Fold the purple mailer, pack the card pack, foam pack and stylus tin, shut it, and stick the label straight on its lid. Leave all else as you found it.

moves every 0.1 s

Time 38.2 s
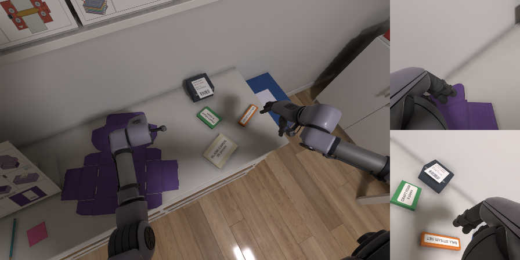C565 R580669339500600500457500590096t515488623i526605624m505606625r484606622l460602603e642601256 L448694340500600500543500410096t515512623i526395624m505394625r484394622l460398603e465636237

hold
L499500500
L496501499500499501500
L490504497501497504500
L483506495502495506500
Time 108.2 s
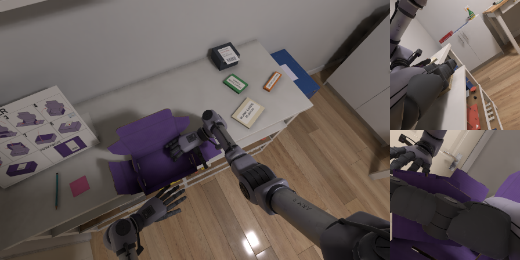C565 R485712314462588474418454465062t622507546i524584627m505584624r486582621l459607600e547642272 L472714259526595520425533442029t556396574i530357597m505347602r480355597l456378585e478653172

L494490512498500502500
L491492513498500502500l500499499
L494494510l500499499
L497497505
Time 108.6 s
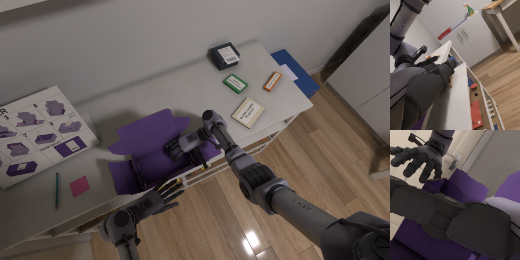C565 R485712314462588474418454465062t622507546i524584627m505584624r486582621l459608600e547642272 L469711264524595518424530442029t556396574i530357597m505347602r480355597l456379586e478653177

L499499500500500500500l500499500
hold
hold
Rt500509504l500502498 Ll500499499
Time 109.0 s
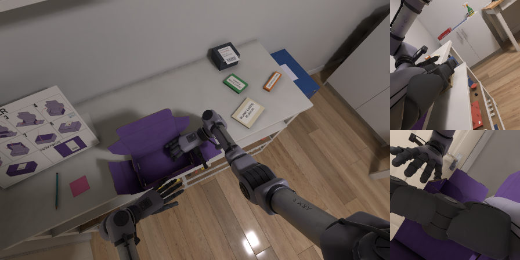C565 R485712314462588474418454465062t622508546i524584627m505584624r486582621l459608600e547642272 L468711264524595518424530442029t556396574i530357597m505347602r480355597l456378586e478653178

Rt499509504
Rt498516508
Rt498514507m500499500 Ll500498498
Rt498513507l500502498
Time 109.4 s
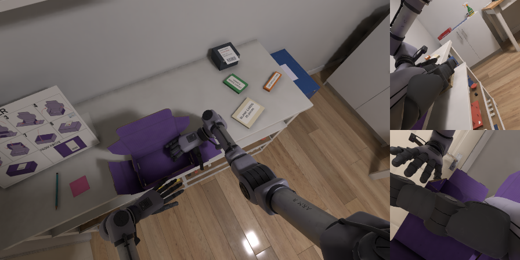C565 R485712314462588474418454465045t620525554i524584627m505584624r486582621l459607600e547642272 L468711264524595518424530442029t556396574i530357597m505347602r480355597l456378586e478653178

Rt497513506
Rt496513506r500498500
Rt495514506l499502498
Rt495513505i500500499
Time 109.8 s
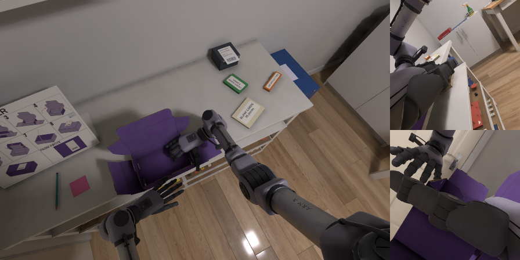C565 R485712314462588474418454465029t615541561i524584627m505584623r486582621l459606601e547642272 L468711264524595518424530442029t556396574i530357597m505347602r480355597l456378585e478653178

Rt495512505i500501500
hold
Ri500498500l499502498
Rt499502501i500498500
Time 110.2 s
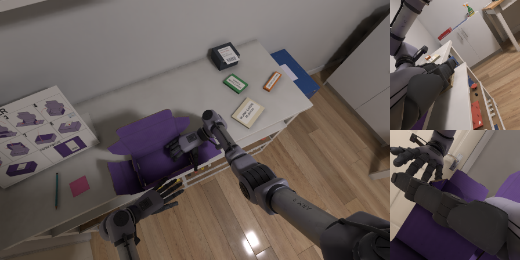C565 R485712314462588473419454464023t613547564i524584627m505585624r486583621l460605601e547642272 L468711264524595518424530442029t556396574i530357597m505347602r480355597l456377585e478653178

Rm500499500 Ll500500498
Ri500499499r500498500l499502499 L500501498l500500498
Ri500500499 Ll500500498
L501501497
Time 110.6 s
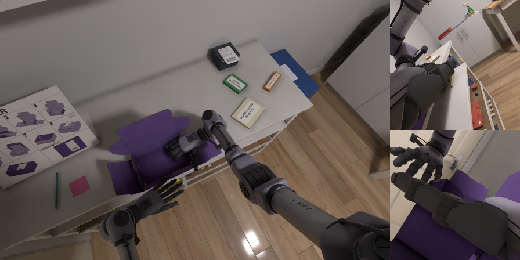C565 R485712314462588473419454464023t613547564i524584626m505585623r486583621l459606601e547642272 L469711264524595518424530442029t556396574i530357597m505347602r480355597l456379587e478653178

hold
L501501497
L502503495l500498497
L505507488501500499500
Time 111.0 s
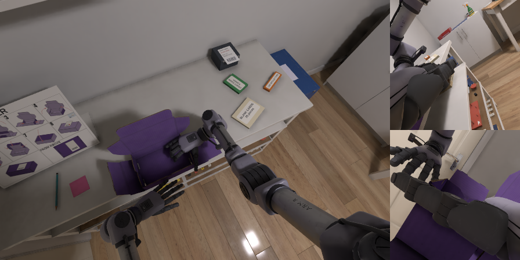C565 R485712314462589473419454464023t613547564i524584626m505585623r486583621l459607600e547642272 L470712263524595518424530442029t556396574i530357597m505347602r480355597l456379587e478653177

L503507482502500498500
L487500477502500498500
L471492475501500498500
L460486474
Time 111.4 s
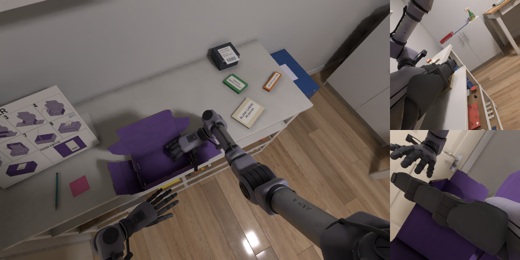C565 R485712314462589473419454464023t613547564i524584626m505585623r486583621l459607600e547642272 L462711253527594521425534443029t556396574i530357597m505347602r480355597l456379587e470653166

L456483476
L453483480
L452483487501501499500
L451484499501503498500
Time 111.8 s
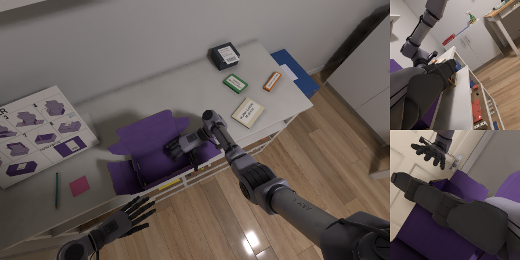C565 R486712314462589473419454464023t613547564i524584626m505585623r486583621l459607600e547642272 L445704246527594521425535443029t556396574i530357597m505347602r480355597l456379587e445647155

L449486509501504498500
L450487515501504498500
L449487517501504498500
Ri500496500l500502498 L450487517501504499500l500499498
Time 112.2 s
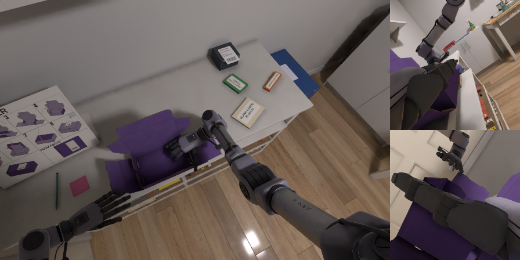C565 R485712314462589474419454464022t613548564i524584626m505585623r486583621l459607600e547642272 L420697253532592521423538449029t556396574i530357597m505347602r480355597l456379587e425643164

L452487516501504499500l500501500
Rl499503497 L456488514501503498500
Ri500496499l499504497 L465491512501502498500l500501500
Ri500495499l499502498 L481495506l499496495
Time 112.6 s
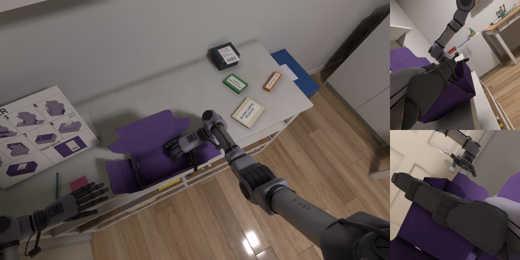C565 R485712313462588473419454464021t613548564i524581625m505585623r486583621l458611597e547643272 L403692259536591521422542454029t556396574i530357597m505347602r480355597l457383591e414639178

Ri499494499
hold
hold
Lt501501501i500501501
Lt513511507i499506508m500503504r500501501
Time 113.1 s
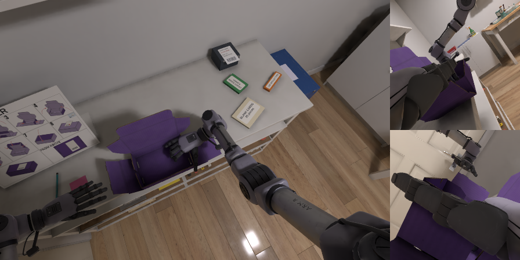C565 R485712313462588473419454465020t613547564i524580625m505585623r486583621l458611596e547642272 L403692259535591521422541453029t556396574i530357597m505347602r480355597l456380588e413638179

Lt523537523i498515515m500513512r501508508l500499499
Lt510566540i496530523m500529519r501513512l501505506
Lt472586543i497530519m500536516r503525518l502510509
Lt440580527i498520510m500530510r503530516l504516514
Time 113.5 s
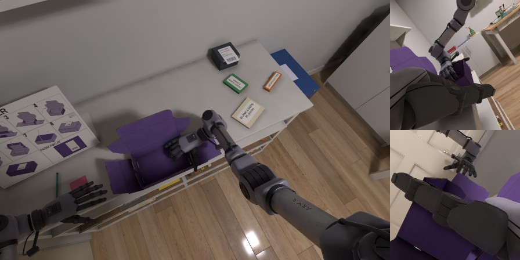C565 R485712313462588473419454465020t613547564i524580625m505585623r486583621l458611596e547642272 L403692259535591521422541453063t569460615i527387621m505376621r482370611l457385593e413638179

Lt452547510i499507503m500518504
Lt476524498r501512504l502508506
Lt489510497
L501501501500501500500t493500499i500503500m500503500r500504501l501503502
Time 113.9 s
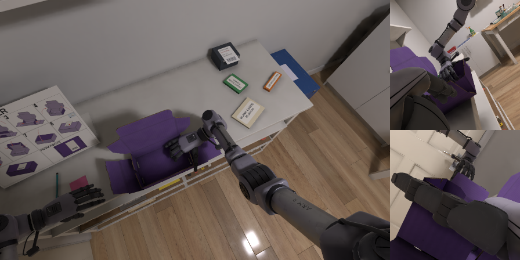C565 R485712313462588473419454465020t613547564i524580625m505585623r486583621l458611596e547642272 L403692259535591521422541453096t520509624i526395624m505393625r484393621l460398603e413638179

L505502507500502499500t495493500i499507501m500506500r501507501l501504502
L509502513501502498500t498490501i499509501m500509501r501510500l501506503
L511503515501502498500t499490500i499507499m500511500r501511500l502507503
L511503515501502499500t500489500m500511500r501510500l501506503
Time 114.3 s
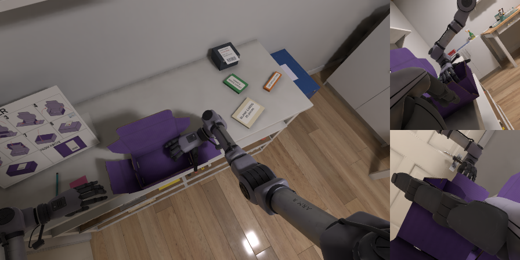C565 R485712313462588473419454465020t613547564i524580625m505585623r486582621l458611596e547642272 L405693263538590521421543456083t515501624i525407628m505401626r485402622l461403606e415640185

Ri500500501l500499501 L511503515501502498500t500489500m500511500r501510500l501506503
Ri500499501 L510503515501502498500t500489500i500503499m500510500r501510500l501507502
Ri500498501 L510503515501502498500t500489500i499506500m500511500r501511500l502509502
Rt499502500 L510503515501502498500t500496500i499509500m500511500r501511500l502508500
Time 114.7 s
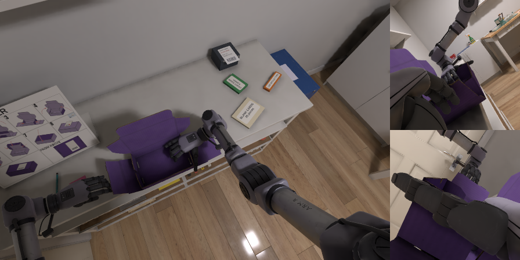C565 R485712313462588473419454465021t613548564i524581626m505585624r486583621l459610597e547642272 L411694271541589521421546459057t515486624i524412626m505417625r486417622l464416610e418641194

L511502515501502498500t500498500i499510500m500505500r500505500l501507499
Ri500498500 L510502515501502499500t500498500i499511500m500505500r500504500
L510503515501502498500i500505500l500500499
L512502514500502498500t500501500i500501500m500501500l500502500
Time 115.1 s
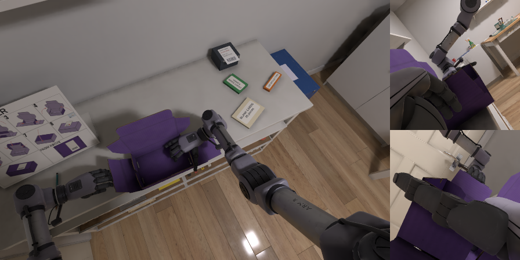C565 R485712313462588473419454465020t612549564i524581626m505585624r486583621l459610597e547642272 L415695278545587522422550463044t515483624i523424626m505425625r487424622l466422609e421641203

L515498511t500492499i500504499m500503499
L519494509t501484497i499509498m500505499
L520493507t501481496i499510498m500505499
L521493507t500505501i500498501m500498501
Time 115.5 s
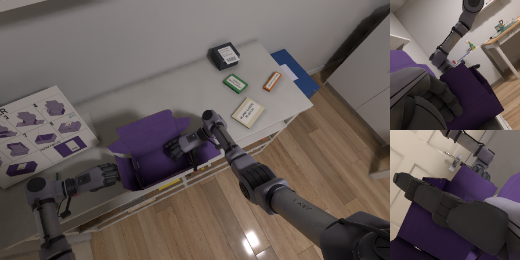C565 R485712313462588473419454465020t612549564i524581626m505585624r486583621l459610597e547642272 L422693283545587521422550463028t516472623i523430624m505428624r487425622l466424610e426643204

L520494507m500495501
L520494508m500494501
L520494508i500498500m500496501
L522495508
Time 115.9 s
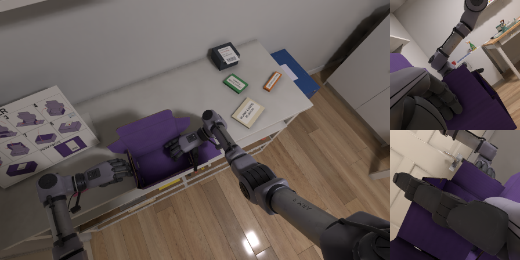C565 R485712313462588473419454465020t612548564i524581626m505585624r486583621l459610597e547642272 L432690287545587521421550463040t515480624i523426626m505425625r487425622l466424610e432646205

L521501508500500502500m500498500
L521506508499500503500
L521508508498500504500
L520509507497500506500i500497501
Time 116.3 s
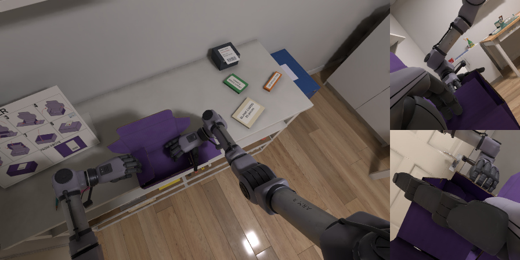C565 R485712313462588473419454465019t612548564i524581626m505585623r486582621l459610597e547642272 L441691291542589520420546463040t515481624i523428625m505424625r487425622l466424610e440648207

L514510504495500510500i500496501m500500501
L508510502493500514500m500502500
L506510501493500515500i500498500
L505512500493500515500i500500499
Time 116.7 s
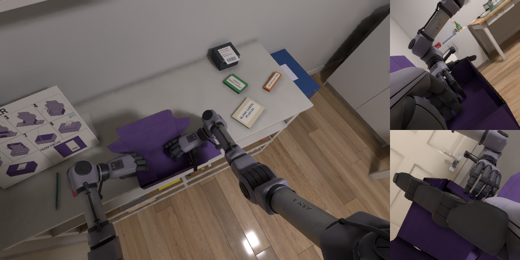C565 R485712313462588473419454465019t612549564i524581626m505585623r486583621l459610597e547642272 L444695293525596512413528459042t515481625i523424626m505425625r487425622l466424610e450649212

L502517499494500513500i500501500m500501500
Rt499501501 L500519498495501510500i500501500
L500513498497501506500
hold
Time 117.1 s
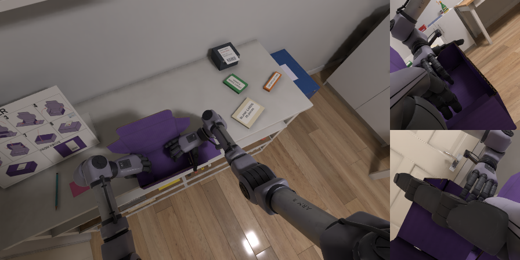C565 R485712313462588473419454465019t612549565i524581626m505585624r486583621l459610597e547642272 L445701293512599505410513459041t515481625i523425625m505425625r487425622l466424610e456648215

L499501498
Li500501500m500501501
Rt499501501
L499502499t500497500m500500501r500503500l500502500
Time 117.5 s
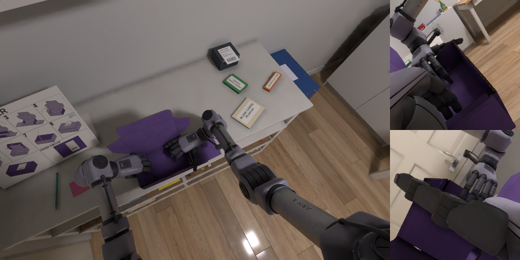C565 R485712313462588473419454465019t611549565i524581626m505585624r486583621l459610597e547642272 L444701292511599505410512459041t515481625i523425626m505425626r487425622l466424610e457649215

L498503500499500501500t500495500i500501500m500500499r500505500l501504500
L498504500t500495500i500500499r500505500
L498504500499499502500t500495500r500502500l501504500
L497505500t500491498i500506499m500504499
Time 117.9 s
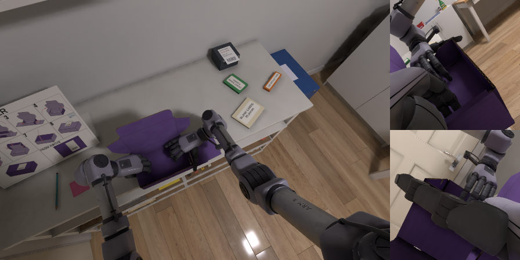C565 R485712313462588473419454465018t611550565i524581626m505585624r486583621l459610597e547642272 L444702293510599504410511458037t515477625i523425625m505425625r487428622l467429610e457648216

L497505501499500501500t502479494i499512499m500507499r500503499
L497504501499500501500t503469489i499517497m500510498r500505499
L498504501500500502500
L500504502t502474490i499514496m500508499r500503500l500502500
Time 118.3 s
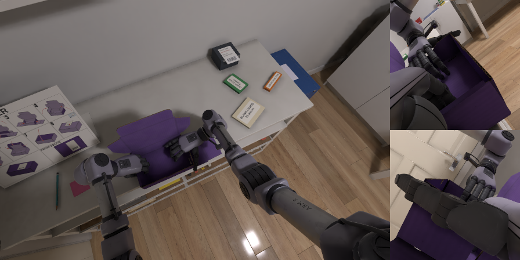C565 R485712314462588473419454465018t611550565i524580626m505585623r486582621l459610597e547642273 L442704293507600503410508458019t517467622i522433624m505432624r487432621l467430610e456648217

L501504503500500501500t501476490i499515495m500507498r500503500l501504500
L500506504499500501500l501504500
L499507504499500502500i499514496m500506498r500503499
L499508503500500501500t502475490r500503499
